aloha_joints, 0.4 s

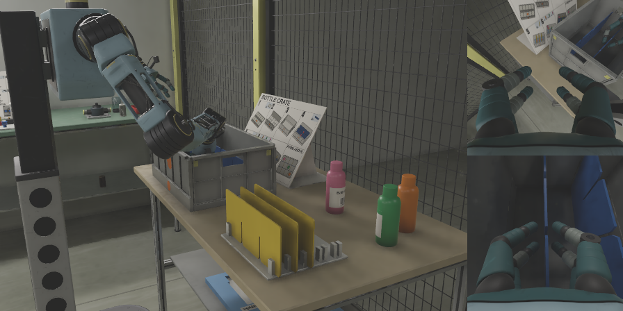R joints 22 31 -54 100 67 -55 40, 391 24 96, 3 71 -71, 100 -1 3, 20, tips 19 -18 131, 19 18 131, -19 18 131, -19 -18 131. L joints 78 108 -97 107 -41 45 -165, 422 420 274, 54 -54 -64, -70 -71 0, 40, tips 19 28 131, 19 -28 131, -19 -28 131, -19 28 131. Torso joints 762. Base. Camera -139 -1371 525, 42 87 -27, 90 -44 -2
[1.365, 1.886, -1.690, 1.870, -0.710, 0.779, -2.877, 0.36, 0.019, 0.028, 0.131, 0.019, -0.028, 0.131, -0.019, -0.028, 0.131, -0.019, 0.028, 0.131, 0.386, 0.540, -0.941, 1.747, 1.175, -0.952, 0.699, 0.18, 0.019, -0.018, 0.131, 0.019, 0.018, 0.131, -0.019, 0.018, 0.131, -0.019, -0.018, 0.131, 0.762, 0.000, 0.000, 0.000]

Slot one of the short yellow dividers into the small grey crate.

[1.365, 1.886, -1.690, 1.870, -0.710, 0.778, -2.877, 0.36, 0.019, 0.029, 0.130, 0.019, -0.028, 0.131, -0.019, -0.028, 0.130, -0.019, 0.028, 0.131, 0.435, 0.595, -0.892, 1.915, 1.185, -1.060, 0.836, 0.18, 0.019, -0.018, 0.131, 0.019, 0.018, 0.131, -0.019, 0.018, 0.131, -0.019, -0.018, 0.131, 0.762, 0.000, 0.000, 0.000]
